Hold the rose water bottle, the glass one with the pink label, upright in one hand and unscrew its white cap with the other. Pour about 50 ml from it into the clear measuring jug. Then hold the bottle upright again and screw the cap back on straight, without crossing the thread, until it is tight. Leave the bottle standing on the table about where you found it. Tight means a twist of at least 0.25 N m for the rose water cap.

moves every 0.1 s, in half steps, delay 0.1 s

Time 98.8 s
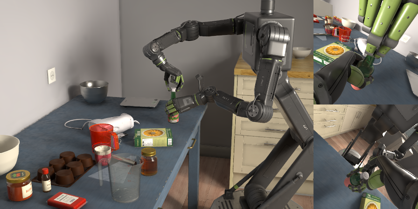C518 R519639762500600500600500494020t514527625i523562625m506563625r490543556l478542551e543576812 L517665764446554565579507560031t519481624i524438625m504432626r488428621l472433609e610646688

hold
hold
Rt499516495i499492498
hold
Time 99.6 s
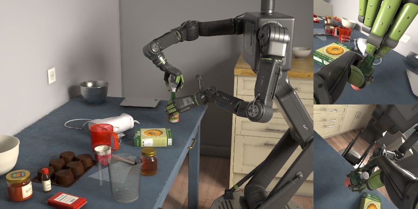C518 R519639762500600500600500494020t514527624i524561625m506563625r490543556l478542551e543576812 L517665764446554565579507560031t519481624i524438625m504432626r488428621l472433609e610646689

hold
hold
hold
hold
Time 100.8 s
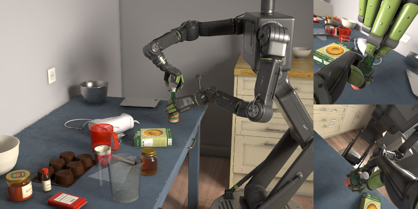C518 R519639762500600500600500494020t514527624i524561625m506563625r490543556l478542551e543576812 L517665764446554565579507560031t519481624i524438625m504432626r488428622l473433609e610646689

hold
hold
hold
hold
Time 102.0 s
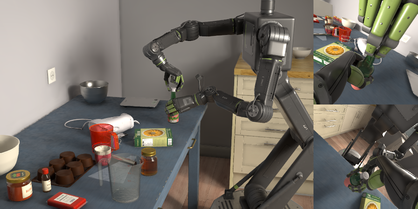C518 R519639762500600500600500494020t514527624i524561625m506563625r490543556l478542551e543576812 L517665764446554565579507560031t519481624i524438625m504432626r488428622l473433609e610646689

hold
hold
hold
hold
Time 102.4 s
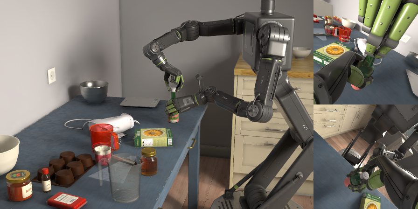C518 R519639762500600500600500494020t514527624i524561625m506563625r490543556l478542551e543576812 L517665764446554565579507560031t519481624i524438625m504432626r488428622l473433609e610646689

hold
hold
Rt502517495i498492497
Lt502455483l500502500
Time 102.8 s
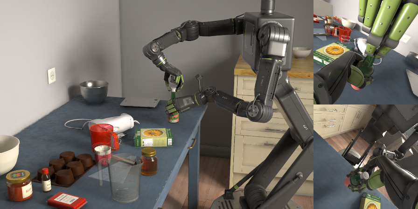C518 R519639762500600500600500494020t514527624i524561625m506563625r490543556l478542551e543576812 L517665764446554565579507560031t519481624i524438625m504432626r488428622l473433609e610646689

hold
hold
hold
hold
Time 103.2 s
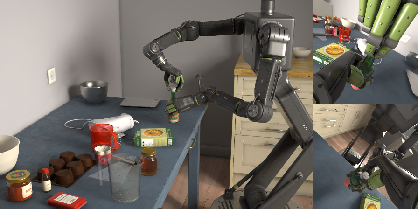C518 R519639762500600500600500494020t515528624i524562625m506563625r490543556l478542551e543576812 L517665764446554565579507560031t519481624i524438625m504432626r488428622l472433609e610646689

hold
hold
hold
hold
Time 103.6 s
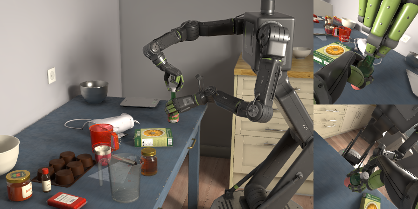C518 R519639762500600500600500494020t515528624i524562625m506563625r490543556l478542551e543576812 L517665764446554565579507560031t519481624i524438625m504432626r488428622l472433609e610646689

hold
hold
hold
hold
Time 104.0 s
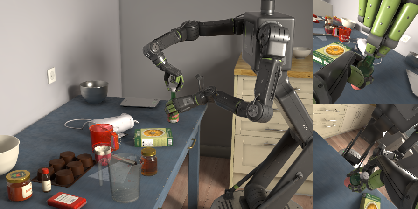C518 R519639762500600500600500494020t515528624i524562625m506563625r490543556l478542551e543576812 L517665764446554565579507560031t519481624i524438625m504432626r488428622l472433609e610646689

Ll501503499
hold
hold
hold
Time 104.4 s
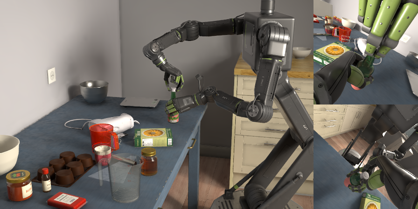C518 R519639762500600500600500494020t515528624i524562625m506563625r490543556l478542551e543576812 L517665764446554565579507560031t519481624i524438625m504432626r488428622l472433609e610646689

hold
hold
Rt500516495
hold
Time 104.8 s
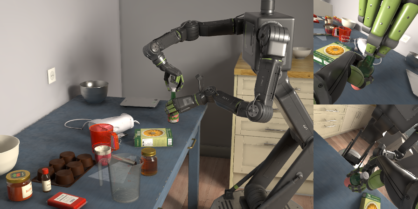C518 R519639762500600500600500494020t515528624i524562625m506563625r490543556l478542551e543576812 L517665764446554565579507560031t519481624i524438625m504432626r488428622l472433609e610646689

hold
hold
R502498500500504500500
R502498500500512500500
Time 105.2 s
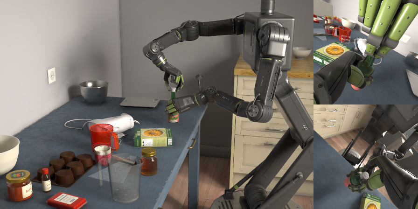C518 R519639762500600500600500494020t514527624i524561625m506563625r490543556l478542551e543576812 L517665764446554565579507560031t519481624i524438625m504432626r488428622l472433609e610646689

R502498502500522500500
R504498502500532500500
R504498500500544500500
R504498500500554500500e502498550
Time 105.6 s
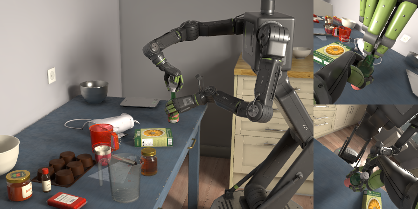C518 R519639762500600500598500478020t514527624i524561625m506563625r490543556l478542551e543577817 L517665764446554565579507560031t519481624i524438625m504432626r488428622l472433609e610646688

R504498500500562500500
R502498500500568500500
R502498500500570500500e513492569
R504498498500570500500
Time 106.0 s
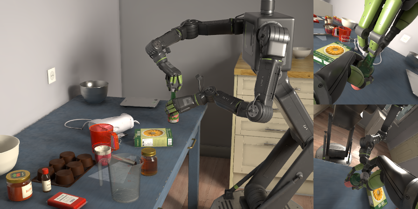C518 R519639762500600500582500443020t514527624i524561625m506563625r490543556l478542551e544576830 L517665764446554565579507560031t519481624i524438625m504432626r488428622l472433609e610646688

R504498498500570500500
R502498498500570500500e517478555
R502498500500570500500
R502500500500570500500t502517496m500491496
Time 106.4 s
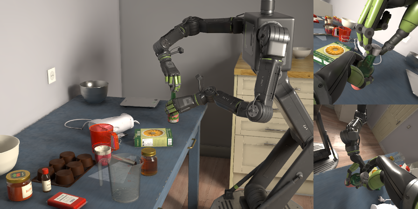C518 R519639762500600500536500407020t514527624i524561625m506563625r490543556l478542551e548573843 L517665764446554565579507560031t519481624i524438625m504432626r488428622l472433609e610646688

R502500498502570500500e511446521
R502500498502568500500t503521494i498490497m500490495 Ll502502500
R502498498500550500500t503523493m500489495e501432482
R502498498500532500500
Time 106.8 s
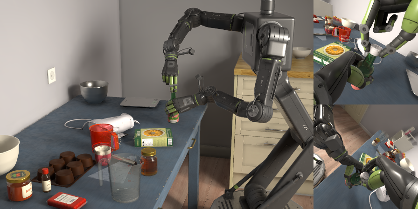C518 R519640762500600500491500400020t514527624i524561625m506562625r490543556l478542551e550561848 L517665765446554564579507560031t519481624i524438625m504432626r488428622l472433609e610646689

R502500500500524500500m500490496
R502500500500520500500
R502498500500520500500
R500500500502522500500
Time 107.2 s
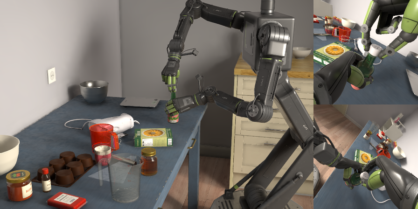C518 R519639762500600500465500406020t514527624i523561625m507563625r490543556l478542551e550550843 L517665764446554564579507560031t519481624i524438625m504432626r488428622l473433609e610646689

R504500500502522500500e505440438
R508500498502528498500e500504504
R506500498500538498500
R500500504500544500500 Lt504455483r500507498l501502500
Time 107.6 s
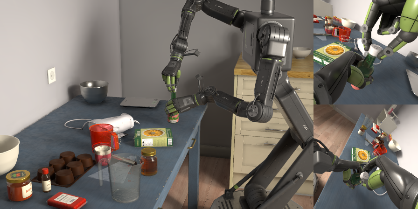C518 R519639761500600501450501413020t514527624i523561625m507563625r490543556l478542551e551542836 L517665764446554565579507560031t518482624i524438625m504432626r488428622l473432609e609646689

R498500504500550502500
R500500500502562502500
R502498500502570500500
R502498498502572500500
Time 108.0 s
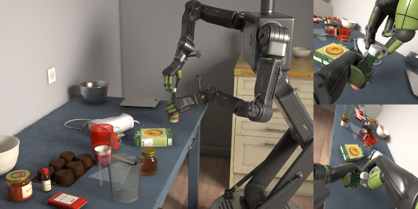C518 R518640762500600500421500439020t514527624i523561625m507563625r490543556l478542551e549554843 L517665765446554564579507560031t519481624i524438625m504432626r488428622l473432609e610646689

R500500500502572500500
R502500500502570500500
R502500502502570500500e485510445
R502500502502570500500
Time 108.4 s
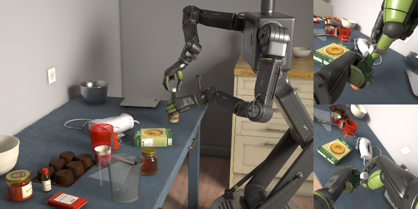C518 R518639762500600500401500488020t515527624i523561625m507563625r490543556l478542551e546560835 L517665764446554564579507560031t519481624i524438625m504432626r488428621l473433609e609646689

R502498500502570500500
R502498502502570500500
R502498502502572500500e493518444
R502498502500570500500
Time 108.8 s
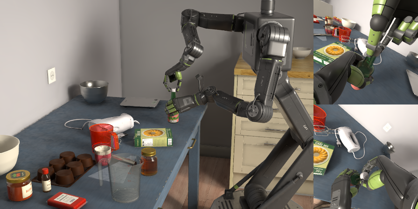C518 R518639762500600500406500533020t515527624i523561625m507563625r490543556l478542551e544563823 L517665764446554564579507560031t519481624i524438625m504432626r488428621l473433609e609646689

R502500502500570500500e499514448
R502502502502570500500
R502496500502564502500
R502496500502558500500e502518464
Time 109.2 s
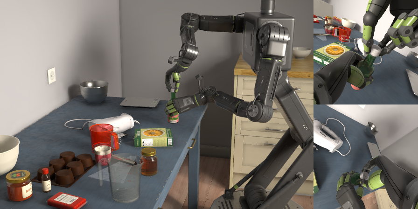C518 R518640762500600499436501577020t515527624i523561625m507563625r490543556l478542551e543567813 L517665764446555564579507560031t519481624i524438625m504432626r488428621l473433609e610646689

R502498502500544500500
R502500502500528500500
R502500502500514500500
hold
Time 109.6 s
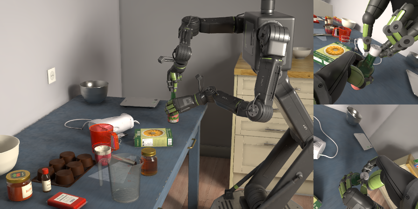C518 R518640762500600500472500596020t515527624i523561625m507563625r490543556l478542551e543570807 L517665764446554564579507560031t519481624i524438625m504432626r488428621l473433609e610645689

hold
hold
R502498502 Lt504455483l500502499
hold
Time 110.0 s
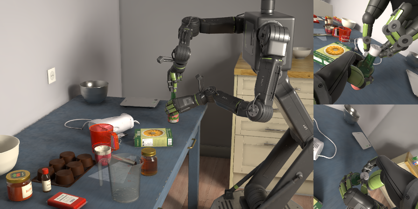C518 R518640762500600500474500597020t515527624i523561625m507563625r490543556l478542551e543570807 L517665764446554564579507560031t519481624i524438625m504432626r488428621l473433609e610645689

hold
hold
hold
hold
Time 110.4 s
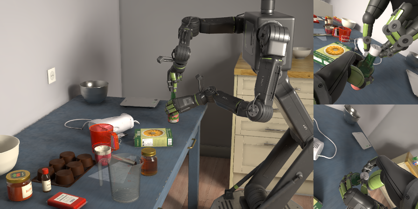C518 R518640762500600500474500597020t515527624i523561625m507563625r490543556l478542551e543570807 L517665764446554564579507560031t519481624i524438625m504432626r488429621l472433609e610645689

hold
hold
hold
hold
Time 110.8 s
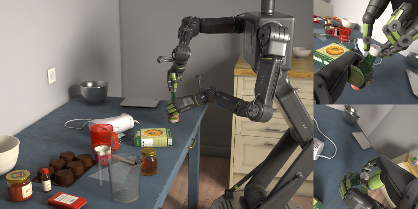C518 R518640762500600500474500597020t515527624i523561625m507563625r490543556l478542551e543570807 L517665764446554564579507560031t519481624i524438625m504432626r488429621l472433609e610645689

hold
hold
hold
hold
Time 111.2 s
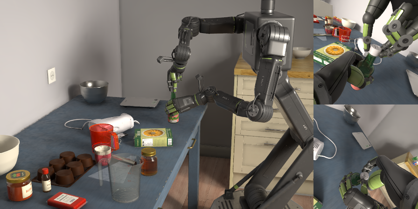C518 R518640762500600500474500597020t515527624i523561625m507563625r490543556l478542551e543570807 L517665764446554564579507560031t519481624i524438625m504432626r488429621l472433609e610645689

hold
hold
hold
hold
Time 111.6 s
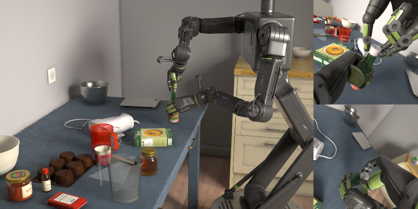C518 R518640762500600500474500597020t515527624i523561625m507563625r490543556l478542551e543570807 L517665764446554564579507560031t519481624i524438625m504432626r488429621l472433609e610645689

hold
hold
hold
hold
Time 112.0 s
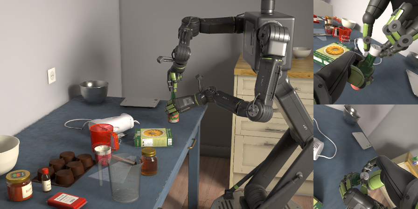C518 R518640762500600500474500597020t515527624i523561625m507563625r490543556l478542551e543570807 L517665764446554564579507560031t519481624i524438625m504432626r488429621l472433609e610645689

hold
hold
hold
hold
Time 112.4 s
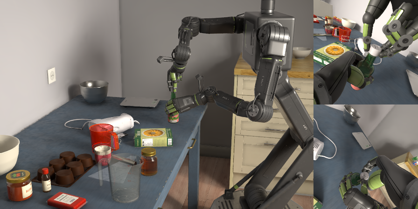C518 R518640762500600500474500597020t515527624i523561625m507563625r490543556l478542551e543570807 L517665764446554564579507560031t519481624i524438625m504432626r488429621l472433609e610645689

hold
hold
hold
hold
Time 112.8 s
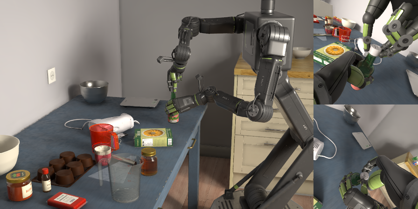C518 R518640762500600500474500597020t515527624i523561625m507563625r490543556l478542551e543570807 L517665764446554564579507560031t519481624i524438625m504432626r488429621l472433609e610645689

Rt502518495i499492497m499492497
Rt501507498i499497499m500497499
Rt500499500i500501500m500501500
Rt500497500i500503500m500503500 Lt503455483i496523491m501513495l502502500
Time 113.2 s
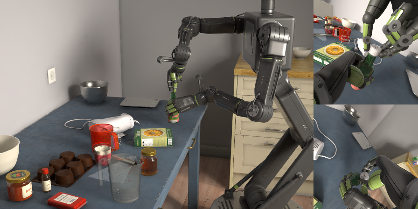C518 R518640762500600500474500597020t515527624i524561625m507563625r490543556l478542551e543570807 L517665764446554564579507560031t519481624i524438625m504432626r488429621l472433609e610645689

Rt500496500i500505500m500505500
Rt500486500i500518500m500516500r500499502l500500502
Rt500484499i500518500m500516500r500498506l501498505
Rt500485499i500513500r500499505l501497505
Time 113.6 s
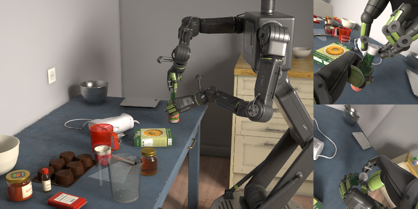C518 R518640762500600500474500597035t515520625i524569625m507570625r490543556l478542551e543570807 L517665764446554564579507560031t520481624i518437625m504433625r487430621l473434609e610645689

Rt500496499r500499503l501498505 Li503525490l500501500
Rt500502500r501498503l500500503
Rt500505500r501498503l500500502
Rr500499503l500500502 Lt501455483i493519492l498502500
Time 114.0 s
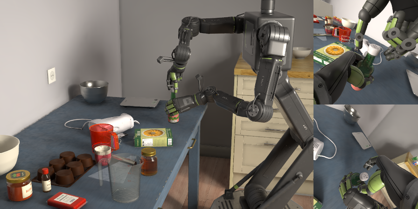C518 R518640763500600500474500597058t515509624i524581625m507582625r490540562l478540557e543570807 L517665764446554564579507560030t520481624i527440624m505432625r488429621l474433609e610645689

Li492517494r500505499l497502500
Rr500501501
Rr500501501 Lt504456483i498520492r500506499l500503500
R504498502500492500500r500501501
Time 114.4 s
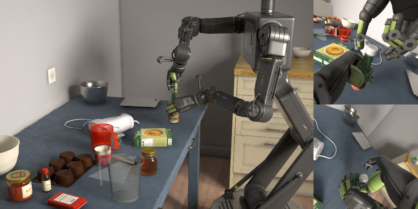C518 R518640763500600500474500597055t515512624i524581625m507582625r490539565l478540559e543570807 L517665764446554564579507560030t518481624i522439625m504433625r488429621l472434609e610645689

R504498502500478500500
R502498502500454500500
R502498500498434500500e498474532
R504498502498416500500 Lt501457484i500522492r501506498l501502500
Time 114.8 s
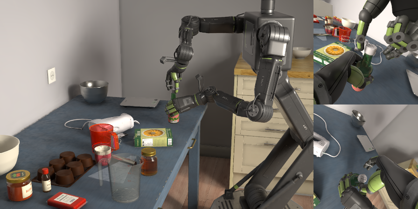C518 R518640763501600500457500590055t515512624i524581625m507582625r490540566l478540559e543569810 L517665764446554564579507560030t520480623i520439624m504433625r487430621l471435609e610645689

R504498502498402500500e503462562
R504496502498398500500
R506498500498398500500
R504498500498398500500e514476581 Lt501457484i501523491l501503499
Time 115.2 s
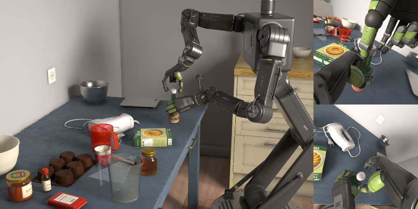C518 R518640762500600500413500550055t515512624i524581625m507582625r490540566l478540559e544561822 L517665764446554564579507560030t520480623i519438625m504433625r487430621l471436609e609647689

R504498500498398500500
R502496500498396500500e524480579
R504500500498398500500
R502498500498412500500e518470535 Lt500457484i504524491m500511496r501504499l503501500
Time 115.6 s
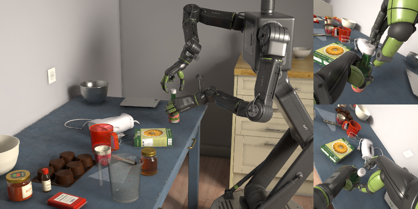C518 R519640762500600501406501465055t515512624i524581625m507582625r490540566l478540559e548557839 L517665764446554564579507560029t520480623i516438624m504434625r487431621l470438609e609646689

R502498500498428498500
R502498500498436498500
R502498498498448500500
R496494498498464502500e502456462
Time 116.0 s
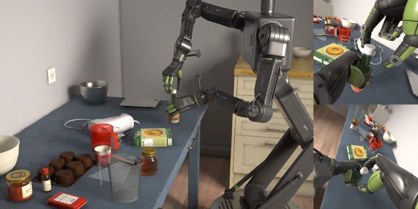C518 R520640763501600501442501418055t515512624i524582625m507582625r490540566l478540559e551548842 L517665764446554564579507560029t518480623i516438624m503434625r487430621l470437609e609646689

R498496498498474502500
R502498498498476502500
R506500500500474500500 Lt500457484i503525490
R504496500500474500500
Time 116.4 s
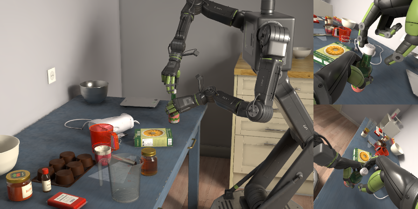C518 R519640762500600500462500407055t515512624i524582625m507582625r490540566l478540559e551547841 L517665764446554565579507560029t518480623i516438624m503434625r487431621l470437609e610646689

R504496500500474500500e500564534 Li501523491
R502498498500474500500 Li496513496r500505499l500503499
R502498498500462500500e499576518
R502496498500438500500e498602506 Li498516494e498498500
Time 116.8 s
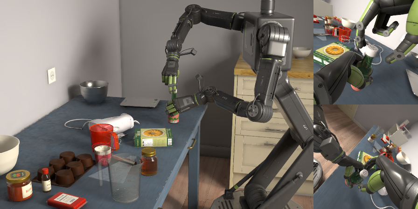C518 R519640763500600500481500402055t515512624i524582625m507582625r490540566l478540559e550560848 L517665764446554564579507560030t516482623i522441624m503433625r488429621l471435609e610646689

R502498500498420500500 Li499519493r500505499
R502498500498408500500
R502498498498398502500
R502498498498394502500e473520403
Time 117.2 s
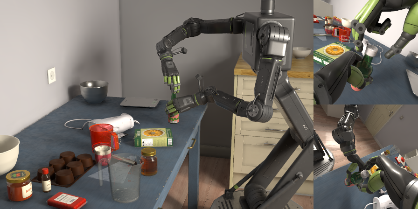C518 R519640763501600500535500406055t515512624i524582625m507582625r490540566l478540559e548577844 L517665764446554564579507560030t516481623i522440625m503433625r487429621l471435609e610646689

R504496498500396502500 Lt503456484i498517494m501511496
R504496498500400502500e483496395
R502498500502406500500e489484393
R502496500502428502500
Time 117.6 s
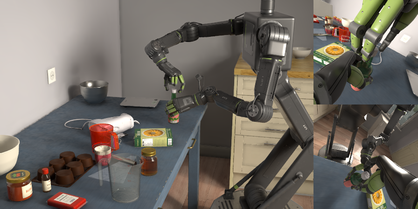C518 R519640762500600499590499457055t515512624i524582625m507582625r490540566l478540559e544580824 L517665764446554564579507560030t517481623i522440625m504433625r487429621l471434609e610646689

R502496500502454502500
R502498504502478502500
hold
Lt504456484
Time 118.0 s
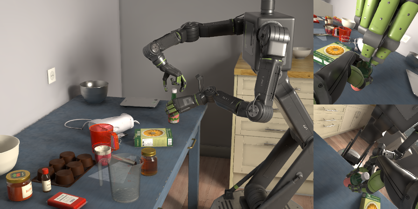C518 R519640762501600500600499493055t515512624i524582625m507582625r490540566l478540559e543578813 L517665764446554564579507560030t517481623i522440625m504433625r487429621l471435609e610646689

hold
hold
hold
hold
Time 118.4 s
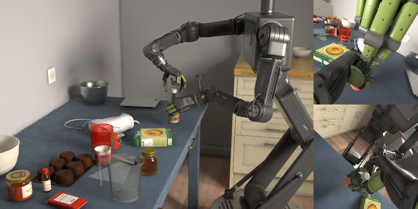C518 R519640762500600500600500494055t515512624i524582625m507582625r490540566l478540559e543578813 L517665764446554564579507560030t517481623i522440625m504433625r487429621l471435609e610646689

hold
hold
hold
hold
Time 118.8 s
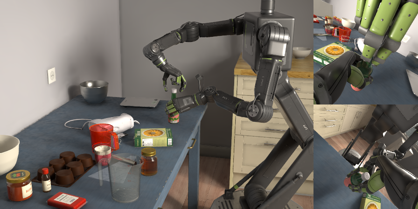C518 R519640762500600500600500494055t515512624i524582625m507582625r490540566l478540559e543578813 L517665764446554564579507560030t517481623i522440625m504433625r487429621l471435609e610646689

hold
Lt505456484l502503500
hold
hold
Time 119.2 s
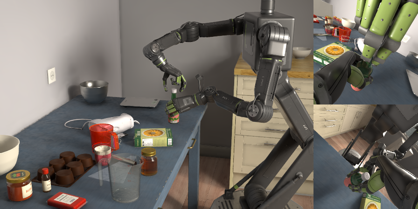C518 R519640762500600500600500494055t515512624i524582625m507582625r490540566l478540559e543578813 L517665764446554564579507560030t518481623i522440625m504433625r487429621l471435609e610646689

hold
hold
hold
hold
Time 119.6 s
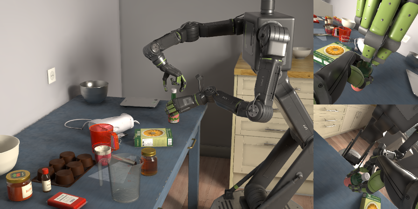C518 R519640762500600500600500494055t515512624i524582625m507582625r490540566l478540559e543578813 L517665764446554564579507560029t519481624i522440625m504433625r487430621l472435609e610646689

hold
hold
hold
hold
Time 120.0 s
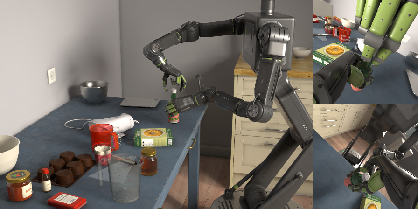C518 R519640762500600500600500494055t515512624i524582625m507582625r490540566l478540559e543578813 L517665764446554564579507560029t519481624i522440625m504433625r487430621l472435609e610646689

hold
hold
hold
hold
